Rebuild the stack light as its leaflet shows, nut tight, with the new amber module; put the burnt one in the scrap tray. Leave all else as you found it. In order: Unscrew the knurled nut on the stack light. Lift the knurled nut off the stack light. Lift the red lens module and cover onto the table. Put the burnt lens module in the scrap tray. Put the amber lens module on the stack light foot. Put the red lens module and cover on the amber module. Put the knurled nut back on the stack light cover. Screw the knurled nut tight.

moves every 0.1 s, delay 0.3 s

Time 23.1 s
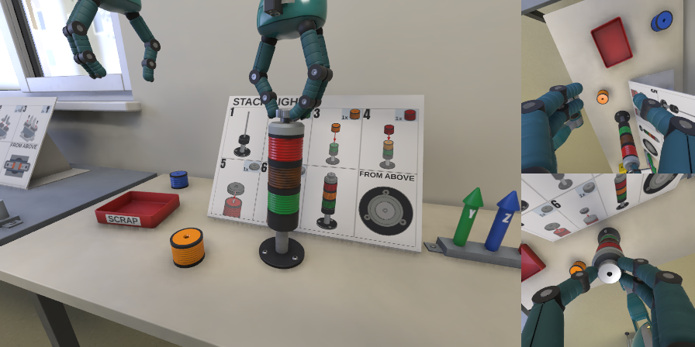C518 R508502328500600500580500439024t500479646i512520647m488521647e556425273 L441488352500600500560500580064t500541646i512460646m488460646e390445300 E517519

R500499500500457500500t500510497i500492498e506507503
R500499499500446500500m500490497
R500500499500442500500e507508503
R500500499500441500500t500512496i500492497m500490497
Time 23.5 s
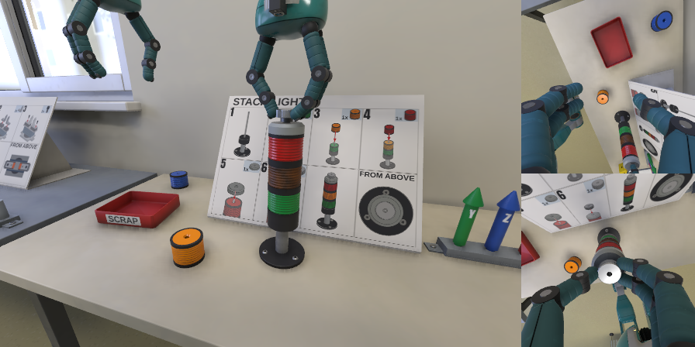C518 R508502328500600500594500466022t500480645i512519646m488519647e558427274 L441487352500600500560500580064t500541646i512460646m488460646e390445300 E517519

R500500500501441500500
R500500500500441500500e506511504
R501500500500441499500
R501500500500441499500
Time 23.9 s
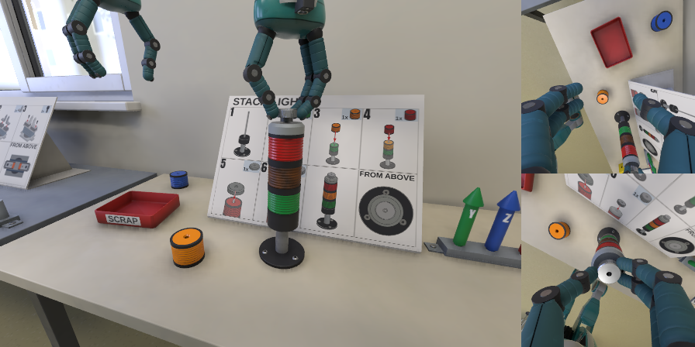C518 R508502327500600500586500550021t500480645i512518646m488519647e561432276 L441487352500600500560500580064t500541646i512460646m488460646e390445300 E517519

R501500500500441500500e505509503
R501500500500440500500
R501500500500440500500e505507501
R501500500500441500500
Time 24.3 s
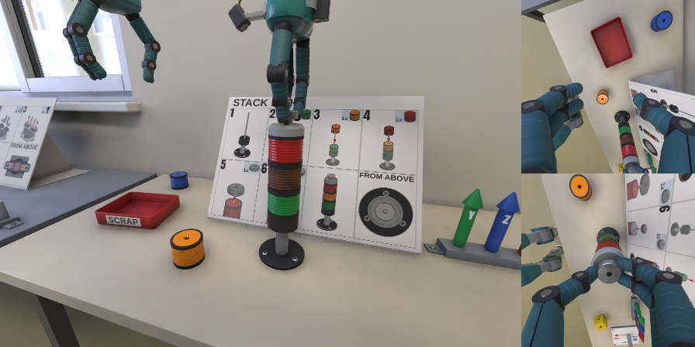C518 R509503327500600500515500599021t500480645i512518646m488518647e563437277 L441488352500600500560500580064t500541646i512460646m488460646e390445300 E517519

R501500501500441500500
R501500501500441500500e501506502
R500500501500441500500
R500500501501441499500
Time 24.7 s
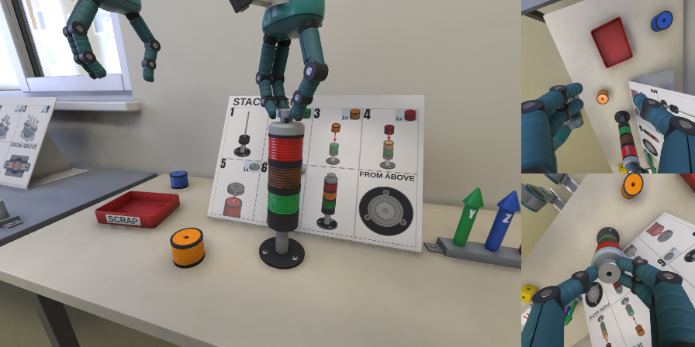C518 R509502327500600500432500573021t500480645i512519646m488519647e565441278 L441488352500600500560500580064t500541646i512460646m488460646e390445300 E517519

R500500501501440500500e501506502
R500500501500441500500
R500500501500441499500
R500500500500441499500e500505501
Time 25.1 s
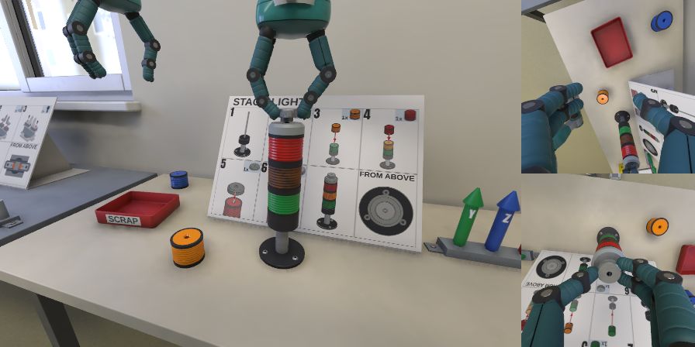C518 R509502328500600500400500493021t500480645i512519646m488519647e566443279 L441488352500600500560500580064t500541646i512460646m488460646e390445300 E517519

R499500500500441500500
R499500500500440500500
R499500500500440500500e500506501
R499500500500443500500
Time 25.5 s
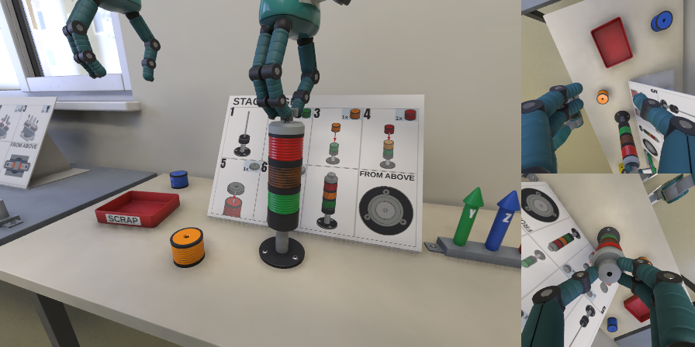C518 R509502328500600500443500418021t500480645i512519646m488519647e566446280 L441487352500600500560500580064t500541646i512460646m488460646e390445300 E517519

R500500500500452500500
R500500500501466500500t500509497i500494498m500492498e501500500
R500500500501494500500t500503499i500498499m500497499
R500500500500521500500t500499500i500501500m500501500
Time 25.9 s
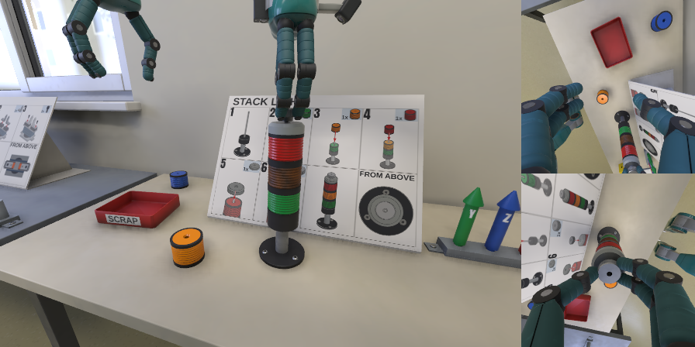C518 R509502328500600500525500403021t500480645i512519646m488519647e566449281 L441487352500600500560500580064t500541646i512460646m488460646e390445300 E517519

R500500500500541500500t500498500i500502500m500502500
R500500500500553500500t500497500i500503500m500503500e499494499
R501500500500558500500t500496500i500504500m500504500
R501500499499559500500i500504500m500504500
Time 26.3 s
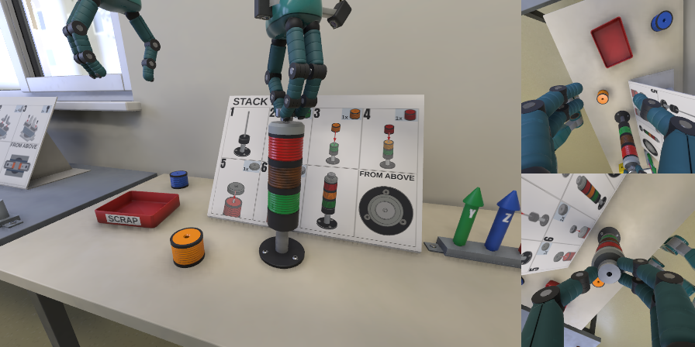C518 R509502328500600500521500402024t500479645i512520646m488520647e566448280 L441487352500600500560500580064t500541646i512460646m488460646e390445300 E517519

R501500499499559501500t500497500e501493498
R500500500500560500500
R500499500500560500500
R500500499500559500500e500494498
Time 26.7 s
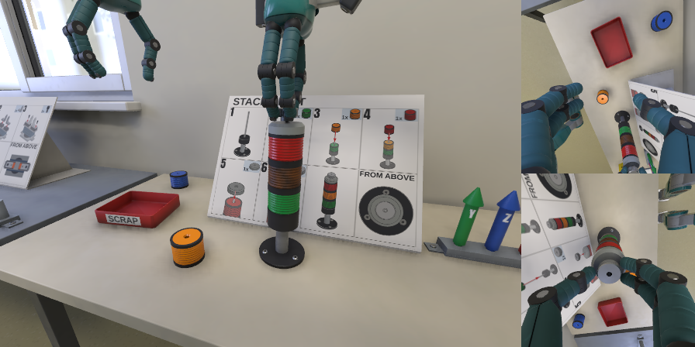C518 R509502328500600500439500421032t500475645i512524646m488524647e566445280 L441487352500600500560500580064t500541646i512460646m488460646e390445300 E517519

R501500499500559500500
R500500499500559501500e500492498
R500501500500559501500i500501500
R499499500500559500500e497490497
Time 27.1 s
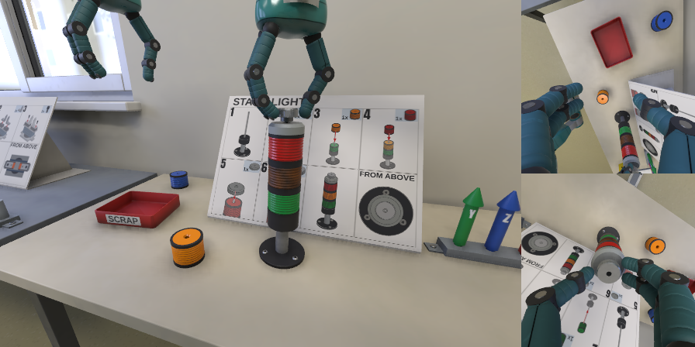C518 R509502327500600500400500499034t500473645i512525646m488525647e565443279 L441488352500600500560500580064t500541646i512460646m488460646e390445300 E517519

R499499499500559500500
R499500499500559500500
R500501500500559501500e497491498
R499499501500559501500
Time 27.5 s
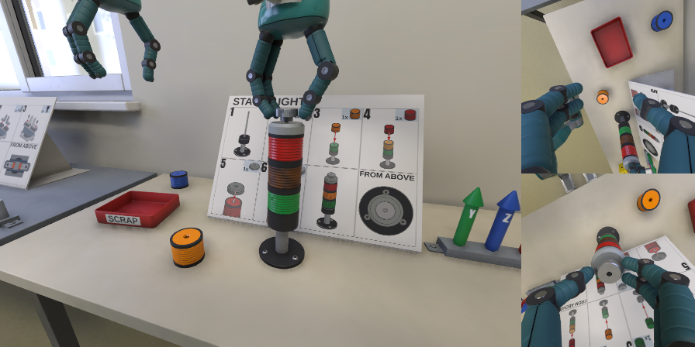C518 R509502327500600500436500577035t500473645i512525646m488525647e564439278 L441488352500600500560500580064t500541646i512460646m488460646e390445300 E517519

R499499500500560501500e496490497 Le500501500
R499500500500560500500
R500500500500559500500e493489497
R499499501500559501500
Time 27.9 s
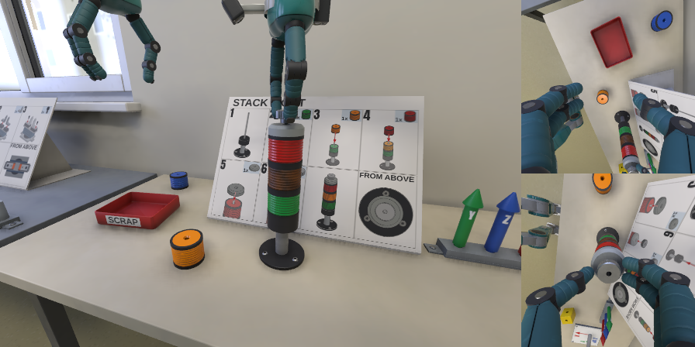C518 R508503327500600500520500598035t500473645i512526646m488525647e563435277 L441488352500600500560500580064t500541646i512460646m488460646e390445300 E517519

R499500501500559501500
R500500501500559500500e493490496
R500500500500559500500
R500500500500557500500t500504500i500497500m500495499e493488494
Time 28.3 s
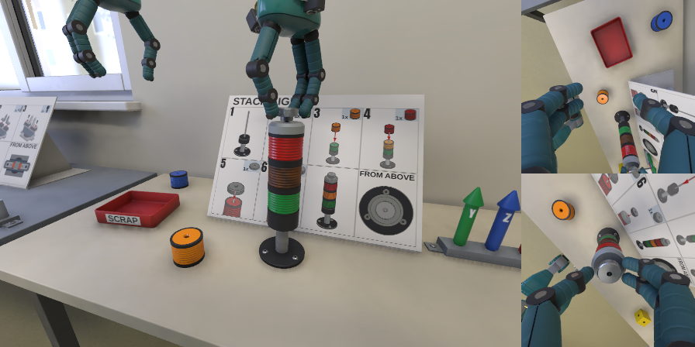C518 R508502328500600500589500545035t500473645i512526646m488525647e561431276 L441487352500600500560500580064t500541646i512460646m488460646e390444300 E517519

R500500500500548501500t500505500i500496500m500494499
R500499501500536501500i500496500e493492497
R500501500499520500500t500505500i500496500m500495500
Rt500505500i500496500m500496500
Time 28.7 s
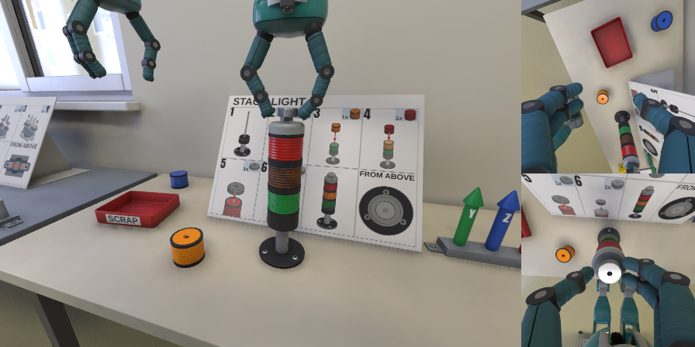C518 R508502328500600500592500462031t500475645i512524646m488523647e557426274 L441487352500600500560500580064t500541646i512460646m488460646e390444300 E517519

R500500500t500505500i500496500m500501500
Rt500502499i500499500m500498499
R500500500500497500500t500507497i500496498m500493498
R500500500500486500500t500509497i500494498m500491498
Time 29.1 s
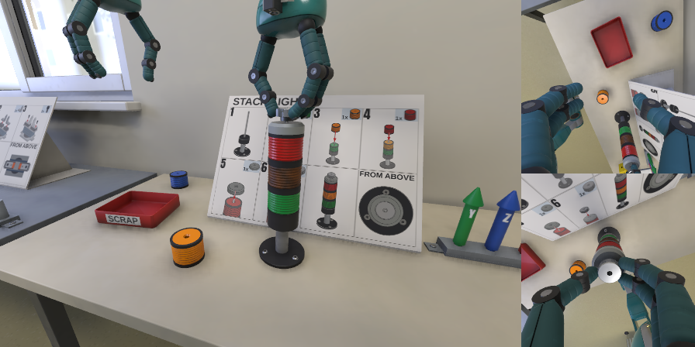C518 R508502328500600500580500440023t500480646i512521646m488520647e556425273 L441487352500600500560500580064t500541646i512460646m488460646e390445300 E517519

R500500500501472500500t500508497m500492498
R500500500501457500500t500509497i500493498e506506503
R500500500500447500500
R500500500500442499500m500492497
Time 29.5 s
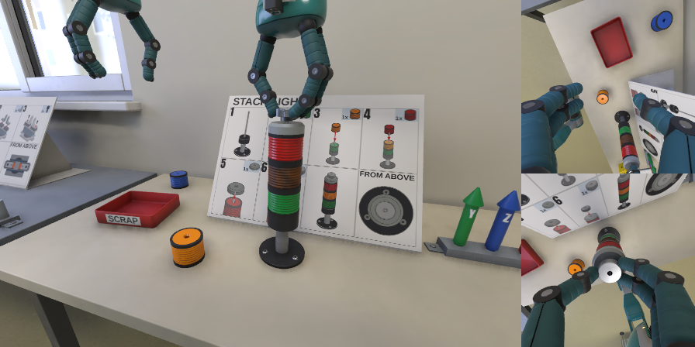C518 R508502328500600500588500452021t500481645i512520646m488519647e557426274 L441487352500600500560500580064t500541646i512460646m488460646e390445300 E517519

R501500500500441500500e506509504
R501500500500441500500t500510496i500492498m500491497
R500500500500441500500t500512495m500490497
R500500500500441500500i500492497e506510503
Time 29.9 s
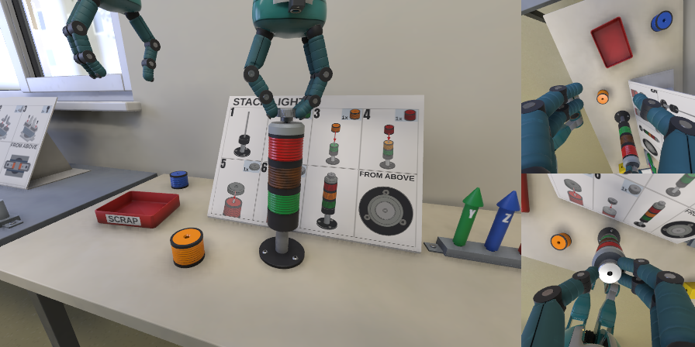C518 R508502327500600500595500530021t500481645i512520646m488519646e560430276 L441487352500600500560500580064t500541646i512460646m488460646e390444300 E517519

R501500500500441500500
R501500500501441500500
R500500501500440500500e504508502
R500500501500440499500
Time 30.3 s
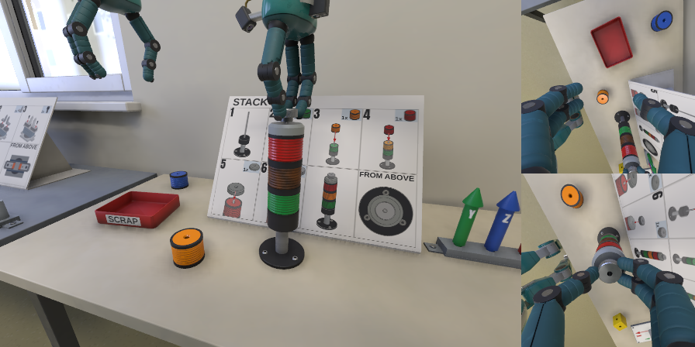C518 R508502327500600500537500593020t500481645i512519646m488518646e563435277 L441488352500600500560500580064t500541646i512460646m488460646e390445300 E517519

R500500501500441499500
R500500500500441500500e503508502
R500500500500441500500
R500500500500441500500e501506502
